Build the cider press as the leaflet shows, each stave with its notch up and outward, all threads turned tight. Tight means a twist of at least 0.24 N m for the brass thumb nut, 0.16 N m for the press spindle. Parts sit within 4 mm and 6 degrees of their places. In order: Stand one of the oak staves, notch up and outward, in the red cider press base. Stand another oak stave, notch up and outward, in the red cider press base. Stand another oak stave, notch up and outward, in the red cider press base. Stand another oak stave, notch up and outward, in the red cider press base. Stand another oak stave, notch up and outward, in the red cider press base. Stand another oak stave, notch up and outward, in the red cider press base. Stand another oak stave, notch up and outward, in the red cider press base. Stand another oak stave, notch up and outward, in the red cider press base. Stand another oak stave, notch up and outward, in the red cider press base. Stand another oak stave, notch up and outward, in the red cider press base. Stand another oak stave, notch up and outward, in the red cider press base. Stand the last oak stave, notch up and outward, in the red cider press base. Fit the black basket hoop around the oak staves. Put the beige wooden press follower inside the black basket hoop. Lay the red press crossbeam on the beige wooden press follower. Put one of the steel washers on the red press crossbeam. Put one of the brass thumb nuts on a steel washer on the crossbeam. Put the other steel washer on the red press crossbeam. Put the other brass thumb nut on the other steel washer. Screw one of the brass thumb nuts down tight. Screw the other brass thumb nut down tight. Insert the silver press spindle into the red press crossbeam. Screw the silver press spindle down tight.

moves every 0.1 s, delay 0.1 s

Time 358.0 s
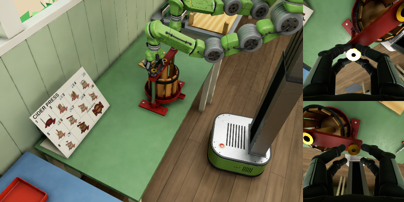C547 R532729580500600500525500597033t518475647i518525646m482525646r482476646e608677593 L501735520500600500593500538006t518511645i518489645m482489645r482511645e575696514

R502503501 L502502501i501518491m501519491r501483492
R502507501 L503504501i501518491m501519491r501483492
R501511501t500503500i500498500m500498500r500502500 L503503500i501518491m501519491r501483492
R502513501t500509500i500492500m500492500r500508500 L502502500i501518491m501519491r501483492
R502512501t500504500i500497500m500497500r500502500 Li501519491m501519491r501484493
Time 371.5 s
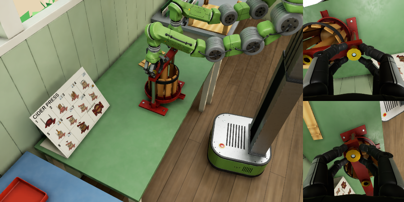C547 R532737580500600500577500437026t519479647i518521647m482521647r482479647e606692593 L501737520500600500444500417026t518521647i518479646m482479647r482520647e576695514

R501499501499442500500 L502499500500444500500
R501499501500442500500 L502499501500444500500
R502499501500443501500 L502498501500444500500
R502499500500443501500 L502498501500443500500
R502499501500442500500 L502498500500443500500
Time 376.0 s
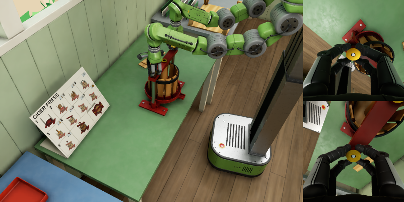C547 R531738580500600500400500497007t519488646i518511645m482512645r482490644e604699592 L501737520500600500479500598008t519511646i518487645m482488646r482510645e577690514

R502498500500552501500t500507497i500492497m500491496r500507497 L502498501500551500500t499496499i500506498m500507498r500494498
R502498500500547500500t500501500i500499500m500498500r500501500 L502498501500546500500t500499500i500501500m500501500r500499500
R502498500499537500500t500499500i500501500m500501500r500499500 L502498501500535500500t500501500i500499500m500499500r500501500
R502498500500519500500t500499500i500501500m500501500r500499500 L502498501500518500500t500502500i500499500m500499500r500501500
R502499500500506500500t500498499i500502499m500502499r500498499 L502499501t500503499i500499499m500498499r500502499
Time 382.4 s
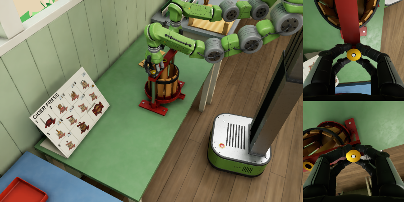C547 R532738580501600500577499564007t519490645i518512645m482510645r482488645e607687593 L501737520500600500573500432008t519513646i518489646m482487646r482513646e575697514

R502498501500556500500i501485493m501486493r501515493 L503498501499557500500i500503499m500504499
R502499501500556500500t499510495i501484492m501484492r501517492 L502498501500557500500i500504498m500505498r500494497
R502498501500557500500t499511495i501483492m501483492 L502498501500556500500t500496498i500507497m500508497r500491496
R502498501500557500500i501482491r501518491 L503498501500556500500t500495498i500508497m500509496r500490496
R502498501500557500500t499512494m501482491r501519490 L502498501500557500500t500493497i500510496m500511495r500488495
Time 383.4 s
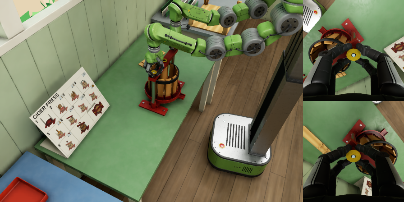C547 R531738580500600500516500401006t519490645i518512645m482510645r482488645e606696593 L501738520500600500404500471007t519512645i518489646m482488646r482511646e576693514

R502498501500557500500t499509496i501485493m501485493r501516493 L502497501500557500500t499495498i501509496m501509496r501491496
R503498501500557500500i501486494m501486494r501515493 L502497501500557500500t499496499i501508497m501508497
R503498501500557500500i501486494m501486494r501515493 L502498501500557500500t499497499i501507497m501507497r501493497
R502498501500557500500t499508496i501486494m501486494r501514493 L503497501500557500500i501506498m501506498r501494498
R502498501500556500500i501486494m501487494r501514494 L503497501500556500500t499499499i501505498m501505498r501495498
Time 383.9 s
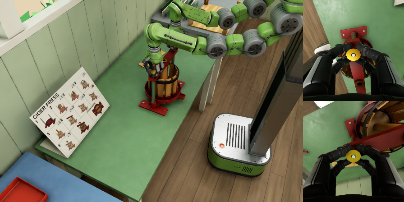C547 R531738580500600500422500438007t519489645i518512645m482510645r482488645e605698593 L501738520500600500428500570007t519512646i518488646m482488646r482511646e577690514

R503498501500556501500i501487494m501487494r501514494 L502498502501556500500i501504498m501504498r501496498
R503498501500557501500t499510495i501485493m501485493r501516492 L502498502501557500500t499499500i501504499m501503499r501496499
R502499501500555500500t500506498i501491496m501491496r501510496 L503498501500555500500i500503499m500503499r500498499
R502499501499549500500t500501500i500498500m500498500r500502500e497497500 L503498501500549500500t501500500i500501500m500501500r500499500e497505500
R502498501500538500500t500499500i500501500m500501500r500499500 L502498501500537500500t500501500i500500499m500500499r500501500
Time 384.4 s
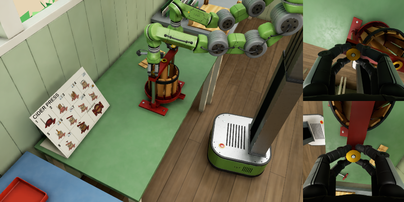C547 R531738580500600500407500536007t519489645i518512645m482511645r482488645e604700592 L501738520500600500524500597010t518513646i518487646m482487646r482512646e578685514

R502499500500520500500t500498500i500501500m500501500r500499500 L502499501500520500500t500502500i500500499m500499500r500502500
Ri500502499m500502499r500498499 Lt500503500i500500499m500498500r500502500
R503499501t500498500i500503500m500502500r500498500 Lt500503500i500499500m500497500r500503500
Rt500495500i500506500m500506500r500494500 Lt500505500i500495500m500493500r500506500
R502499501t500494501i500507501m500508501r500494501 Lt500505500i500494500m500493500r500506500
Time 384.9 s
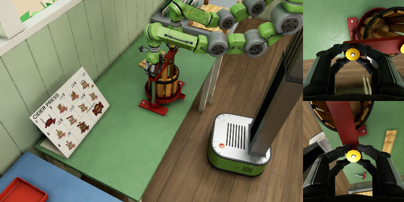C547 R532738580500600500425500566013t519486646i518515645m482514645r482485645e604700592 L501737520500600500556500583016t519516646i518484646m482485647r482514646e577687514

Ri500505501 Lm500495500
Rt500497501m500503501 Li500498500m500498500
L501499500
Lm500501500r500501500
L502499500
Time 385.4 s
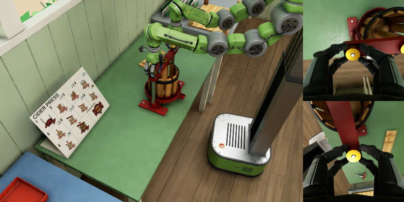C547 R532738580500600500425500566025t519480647i518521646m482521646r482480646e604700592 L501738520500600500555500583026t519521646i518479646m482478646r482520646e577687514

hold
hold
R502498501500483500500 L502498500500484500500
R502499501500466500500 L502498500500467500500
R502499501500455500500 L502499501500456501500
R502499501500449500500 L502499501500450501500
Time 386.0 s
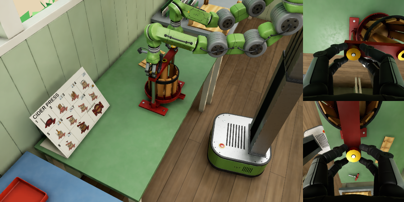C547 R531738580500600500411500545025t519480647i518521646m482521647r482479646e604699592 L501738520501600500534500594026t519521646i518479646m482479646r482521646e577688514

R502499501500446500500 L502499501500447500500
R502498501500445500500 L501498501500447500500
R502499500499445500500 L502499501500448500500
R502499501499446500500 L502499501500448500500
R502499501500446500500 L502499500500447500500
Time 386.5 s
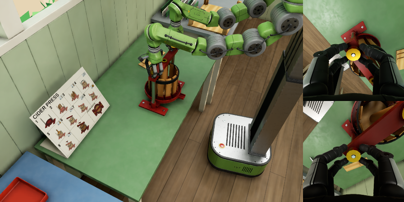C547 R531738580500600500413500450025t519480647i518521646m482521647r482479646e605698592 L501738520500600500443500582026t519521646i518479646m482479646r482521646e577691514

R502499501500446501500 L502499500500447500500
R502498500500446501500 L502498501500448500500
R502499501500446500500 L502498501500448500500
R502499501500446500500 L502499501500447500500
R502499501500446500500 L502499500500447500500
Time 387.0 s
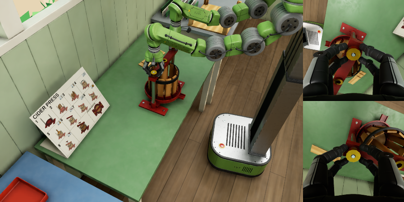C547 R531738580500600500495500400025t519480647i518521646m482521647r482479646e606695593 L501738520500600500400500499026t519521646i518479646m482479646r482521646e576694514

R502499501500446500500 L502498501500448500500
R502498501500445500500 L502499501500447500500
R502499501500446500500 L502499501500447500500
R502499501500446500500 L502498500500448500500
R502499501500446501500 L502498500500448500500
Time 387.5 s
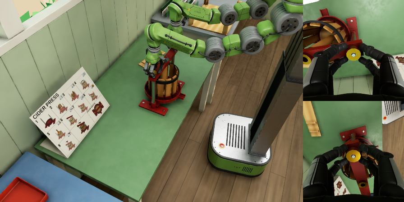C547 R532738580501600500582499443025t519480647i518521646m482521647r482479646e606692593 L501738520500600500446500416026t519521646i518479646m482479646r482521646e576696514

R502499500500446501500 L502499500500447500500
R502499500500445500500 L502499501500447500500
R501499501500446500500 L503499501500448500500
R501499501500446500500 L502498501500448500500
R502499501500446500500 L502498500500447500500
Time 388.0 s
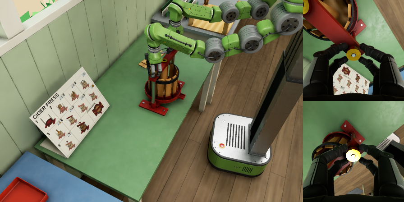C547 R532738580500600500592500540025t519480647i518521646m482521647r482479646e607688593 L501738520500600500540500408026t519521646i518479646m482479646r482521646e575697514

R502499501499446500500 L502498500500447500500
R502499501500446500500 L502498500500448500500
R502499501500446501500 L502499501500448500500
R502499501500447500500t500503500i500498500m500497500r500502500 L502499501500448500500t500498500i500502500m500502500r500498500
R502499501500451500500t500505500i500496500m500495500r500504500 L503499501500453500500t500493500i500508500m500505500r500496500
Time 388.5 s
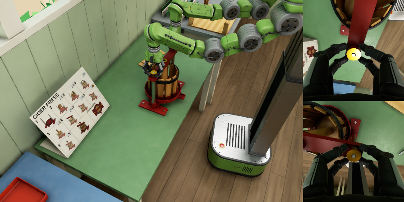C547 R532738580500600500515500599025t519480647i518521646m482521647r482479646e608683593 L501738520500600500598500482026t519521646i518479646m482479646r482521646e575697514

R501498501499459500500t500505500i500496500m500495500 L502498501500460501500t500496500i500505500
R502500501499476500500t500505500i500496500m500495500r500504500 L503498500500476501500t500496500i500505500m500505500r500496500
Rt500504500i500496500m500495500r500504500 Lt500496500i500505500m500505500r500496500
R502500501500499500500i500496500m500499500r500504500 L502498501500499500500i500504500r500496500
R502499501i500496500m500501500r500504500 Lt500501500m500503500r500496500
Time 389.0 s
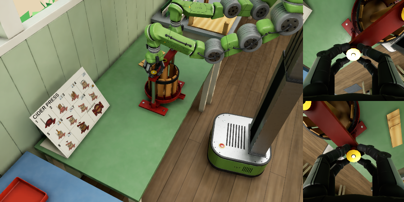C547 R532738580500600500458500591014t519486647i518516646m482515647r482484646e608681593 L501738520500600500593500538013t519515646i518485647m482485647r482516646e575698514

Rt500513494i500483493m500482492r500516493 Lt500491496i500514494m500514494r500487495
R502499501500503500500t499524488i500469483m500467482r500531483 L502499501500503500500t500483492i500524487m500526487r500476488
R502499501500517500500t499521489m500469484r500527485 L502499501500517500500t500480490i500526485m500528484r500474486
R502498500500533501500t499513494i500480490m500479490r500519491 L503498501500532500500i500524487m500526486r500476487
R502498500500546501500t499510495i500484492m500484492r500515493 L503497501500544500500t499481490i500526485m500527484r500473484
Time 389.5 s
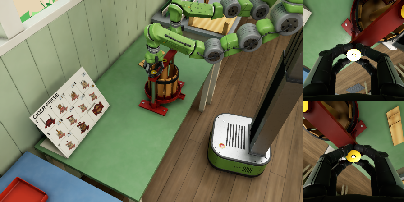C547 R532738580501600500467500594001t520493645i518510645m482508644r482491644e608681593 L501738520500600500596500528005t519511645i518490645m482489645r482512645e575697514

R502498500500552500500t499508496i500486494m500486494r500513494 L503497501500550500500t499485492i500522488m500524487r500477487
R502498500500555500500i500487494m500487494r500512494 L503497501500552500500t498487493i500525485m500527484r500474485
R502498500500555500500t498507497r500512495 L503497500500553500500i500526484m500528483r500473484
R502498501500555500500i500488495m500488495r500511496 L503497500500554500500t498486492i500528483m500530482r500471483
R502498501500556500500t498506498i500490496m500489496r500509497 L503497500500553500500t498487493i500527484m500529483r500472484
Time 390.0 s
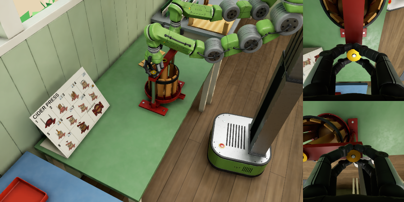C547 R532738580500600500557500582002t520492645i518510645m482508645r482491645e608686593 L501738520500600500582500442000t520505643i518492644m482490645r482511645e575697514

R502499501501556500500t499505498i500491497m500491497r500508497 L503497500500553500500t498488493i500526485m500528484r500473485
R502499501501555500500t499504498i500493497m500493497r500506497 L503497499500553500500t498489494i500525486m500527485
R502499501500555500500t499502499i500495498m500495498r500504498 L502497499500553500500i500524486m500526485r500475486
R502499501500555500500t498501500i500497499m500497499r500503500 L502497499500553500500t498490495i500523487m500525486r500475487
R502499501500555500500t498500500i500498500m500498500r500502500 L502497499500553500500r500476487
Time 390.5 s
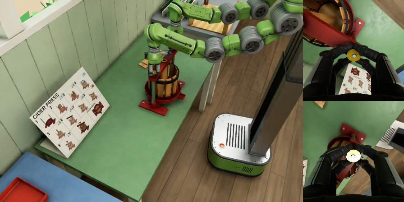C547 R532738580500600500600500493004t520491646i518511646m482509645r482490645e607691593 L501738520500600500497500400000t520505643i518492644m482490645r482511645e576696514

R502499501500555500500i500499500m500499500r500501500 L501497499500553500500t498491495i500522488m500524487
R502499501500555500500 L501497500499553500500r500477488
R502500501500555500500t499500500m500499500 L501497500499553500500i500521489m500523488
R502500501500556500500i500500499r500501500 L501497500500553500500t498492496i500520489m500522488r500478489
R502499501500556500500m500500499r500499500 L501497500500553501500
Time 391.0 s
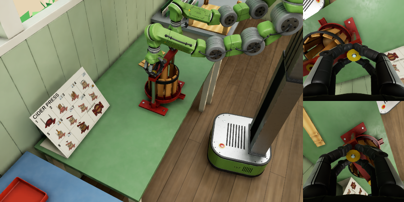C547 R532738580500600500546500411005t519490646i518511646m482510646r482489646e606695593 L501738520500600500415500447000t520505643i518492645m482490645r482512645e576694514

R502500501500555499500 L501497500500553501500
R502500501500554499500t499500500 L501497501499552500500
R502499501500550500500m500499500 L501497501499547500500t498493496i500519490m500521489r500479490
R503499501500542500500t499503499i500496499m500495499r500503499 L501497501500540501500r500480490
R503499501500525500500t499506498i500494498m500492498r500506498 L501497501500525501500m500520490
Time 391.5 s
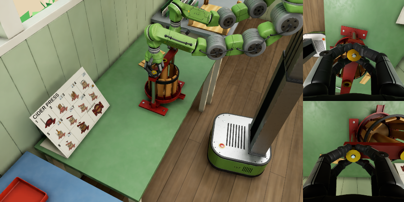C547 R531738580500600500451500413006t519489646i518511645m482511646r482490645e605697592 L501738519501600500408501538000t520505643i518491645m482490645r482512645e577691514

Ri500493498m500491497r500506498 Li500518490
Ri500495498m500492497r500504499 L501497502
Rt499505499i500497499m500494498r500502500 Li500519489m500521489r500478489
R503499501499504500500t499503499i500499499m500496499r500500499 L501497502500503500500
R503499501499514500500i500499500m500497499r500499500 L501497502500518500500
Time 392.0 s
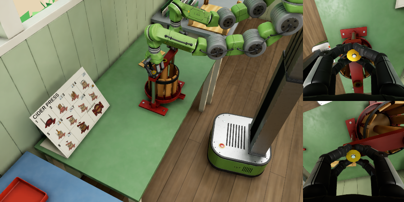C547 R531738580500600500434500425005t519490647i518510646m482511646r482491645e605698592 L501738519500600500418500557000t520505643i518491645m482490645r482512645e577691514

R502499501500522500500i500499500m500497499 L501497502500531501500t498492496i500521489m500522488r500477488
R502499500500517500500t500502499i499500500m500497499r500498501 L501497502500524501500
R503499501500508501500m500498499 L502497502500510501500m500522488r500476488
Ri500501500 Lm500521489r500476488
Ri500501500r500497501 Lt498495497i500520490m500519490r500478489
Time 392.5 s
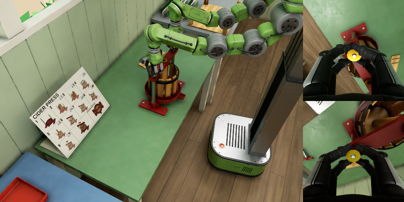C547 R531738580500600500419500441006t519489647i518510646m482511647r482491645e605698593 L501738519500600501439500580000t520503642i518491645m482491645r482513645e577690514

L501497503499503500500t498496498i500518491m500517491r500480491
L501497503499513500500t498497498i500517492m500516492r500481491
L501497502500522501500i500516492
L502497502500518501500t498498499m500515492r500481492
Lt498499499
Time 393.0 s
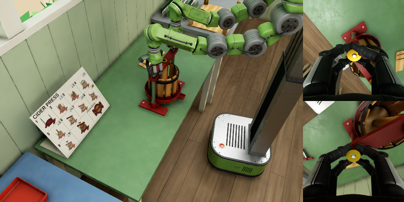C547 R531738580500600500419500441006t519489647i518511646m482512646r482491645e605699593 L501738519500600500453500588000t521502641i518490645m482492645r482514646e577689514

Rr500496501
hold
R503499500m500499500
Rt499502499i500498499r500497501 Lt498500500i500515493m500513493r500481492
Rt500501500i500499500r500499500 Lt498505502i500509496m500506497r500487495
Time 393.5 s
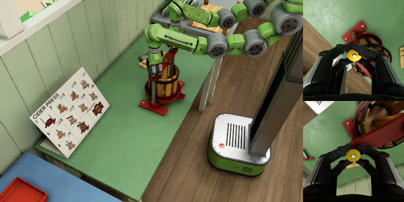C547 R531738580500600500418500442010t520488647i518514647m482511646r482491645e605699593 L501738519500600500458500591000t521502641i518490645m482492644r482515646e577689514

R503498500500500500500t500499500i500501500m500501500 Lt498515504i500496500m500493500r500499499
R503498500500497500500t500499500i500501500m500502500r500498500 L502496503500498500500t498521505i500487501m500484502r500508500
R503498500500494500500t500498500i500502500m500503500r500497500 L502497503500495500500t498522505i500485502m500483502r500509501
R504498500500495500500t500497500i500503500m500503500r500496500 Lt498514503i500486502m500486502r500509501
Rt499493500i500506500m500506500r500492501 Lt499505501i500494501m500494501r500504501
Rt499489499i500511499m500510500r500484501 Lt499500500i500499500m500499500r500501500
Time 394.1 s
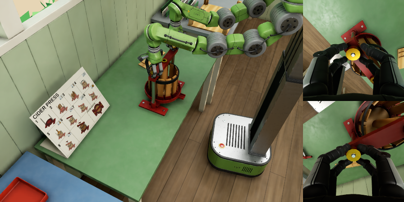C547 R531738580500600500421500438016t520486647i518517647m482514647r482490645e605698593 L501738520500600500454500589032t519525647i518476647m482476647r482523647e577689514

Ri500509499m500509500r500483501 L502499500500499500500
Rt499495500i500504500r500489501
R501499501m500503500r500497501 Lm500501500
Ri500498500r500501500
Rr500502500
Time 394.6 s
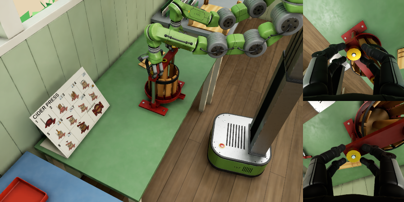C547 R532738580500600500422500438035t518475647i518526647m482524647r482473646e605698592 L501738519500600500454500589034t518525647i518475647m482475647r482525647e577689514

Ri500499500 L502498501
Rr500501500 L502498502
hold
hold
hold
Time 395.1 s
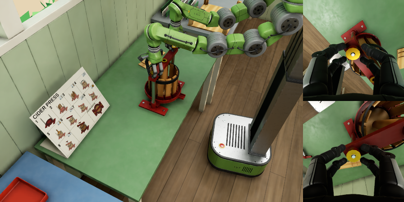C547 R532738580500600500422500438034t518475647i518525647m482524647r482475646e605698592 L501737520500600500454500589033t518525647i518475647m482475647r482525647e577688514

R502493501 L502496500
R503487503 L502491500
R509483511 L502485500
R517483522501499500500t500502500i500498500m500499500r500502500 L502482501
R526492537502498499500t500506498i500492498m500492498r500507498 L502483501
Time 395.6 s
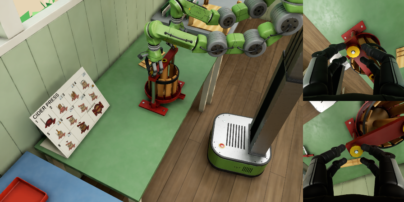C547 R533733583500600500422500438034t518475647i518525647m482524647r482475646e605697593 L501733520500600500454500589033t518525647i518475647m482475647r482525647e577687514

R534504549t500502500i500499500m500499500r500502500 L503488501
R538516554501499498500 L503493501
R537524554502499498500t500498501r500498501
R536531552502498499500
R535535551
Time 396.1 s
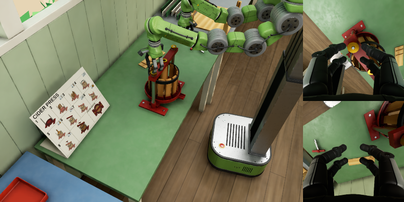C547 R551739608501600503424502436029t518477647i518523647m482522646r482478646e621702604 L501729520500600500454500589033t518525647i518475647m482475647r482525647e576684514

R535537550501499499500
R534537549 L501499500
R534537549501500500500
R534537549
R534539548500500501500
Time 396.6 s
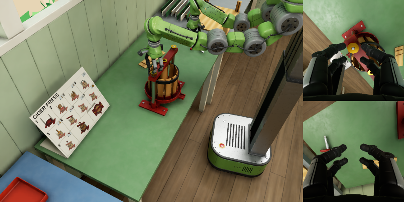C547 R569759635501600503425503434030t518477647i518523647m482523646r482478646e638718612 L501730520500600500454500589033t518525647i518475647m482475647r482525647e576684514

R533542547500500502500
R531545544501500502500
R529548542
R526548538501501502500
R523545534
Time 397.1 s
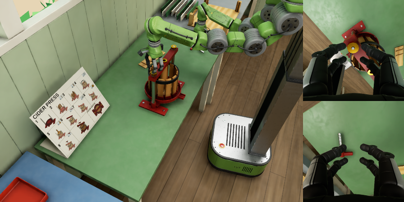C547 R585783659499600503425501434030t518477647i518523647m482523646r482478646e651727616 L501729520500600500454500589033t518525647i518475647m482475647r482525647e576684514

R518535525501501502500
R512522516
R506510507
hold
Re499485500
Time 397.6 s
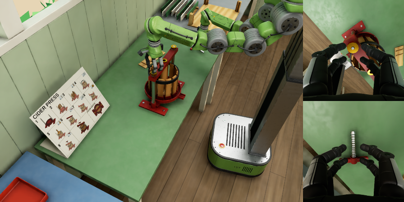C547 R591797669496600503424499435030t518477647i518523647m482523646r482478646e654729618 L501729520500600500454500589033t518525647i518475647m482475647r482525647e576684514

Re499485500
hold
hold
R500500499
L501499499
R500500499
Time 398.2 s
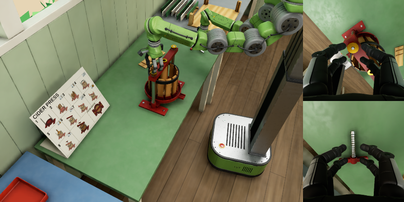C547 R591797669496600504424500435030t518477647i518523647m482523646r482478646e654729618 L501729520500600500454500589033t518525647i518475647m482475647r482525647e576684514

hold
L502500499
hold
R501502500
R501507500
R501513500
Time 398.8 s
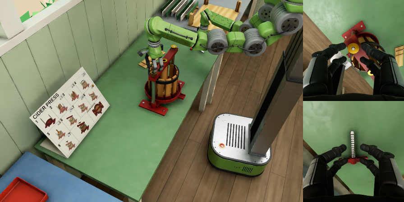C547 R591798669496600504424500435030t518477647i518523647m482523646r482478646e654729618 L501730520500600500454500589033t518525647i518475647m482475647r482525647e576684514

R501517500
R501517500t500505500i500495500m500495500r500504500
R501513500
R501508500t500505500i500495500m500495500r500505500
R501504500t500505500i500495500m500495500r500505500
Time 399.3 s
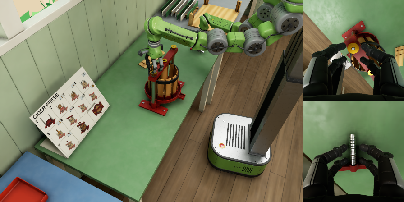C547 R591806669497600503424500435023t518481647i518520647m482520647r482480646e653730619 L501730520500600500454500589033t518525647i518475647m482475647r482525647e576684514

Rt500505500i500495500m500495500r500504500
Rt500505500i500495500m500495500r500505500
Rt500506500i500495500m500495500r500505500
Rt500501500i500499500m500499500r500505500
Rt500512494i500482492m500483492r500516492
R501501499t500524487i500466480m500467480r500532481
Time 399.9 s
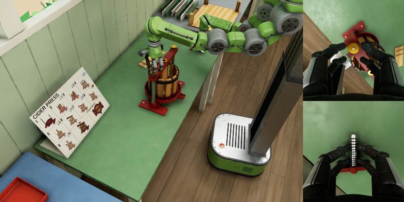C547 R591807669496600504424500435013t518486648i518515647m482514647r482486647e653730619 L501730520500600500454500589033t518525647i518475647m482475647r482525647e576684514

Rt500532479i500456468m500456468r500542469
Rt500531481i500457470m500458470r500541471
hold
R501494499501500500500m500459471 L505499503t501497499i500504499m500504499r500496499
R500486497502500501500t500530481 L511499510t501488496i500517495m500516495r500483495
